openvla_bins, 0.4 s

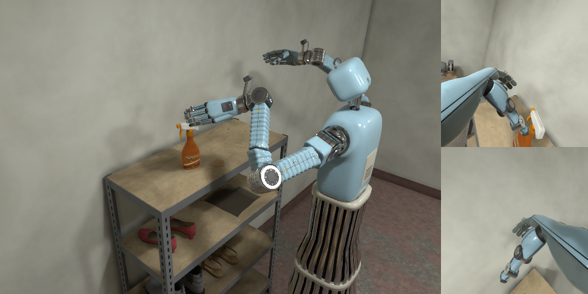R 252 -445 1804, -93 36 -2, -19 -45 87, 108, tips 16 23 126, 25 155 127, 7 155 127, -11 156 122, -28 156 103. L -68 -137 1376, -36 10 93, 90 -20 38, 108, tips 16 -23 126, 25 -155 127, 7 -155 127, -11 -156 122, -28 -156 103. Camera 2027, 1 -89 -46

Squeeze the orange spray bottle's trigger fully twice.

128 128 128 128 128 128 255 128 128 128 128 128 128 128 128 128 128 128 128 128 128 128 107 163 183 112 127 89 255 128 128 128 128 128 128 128 128 128 128 128 128 128 128 128
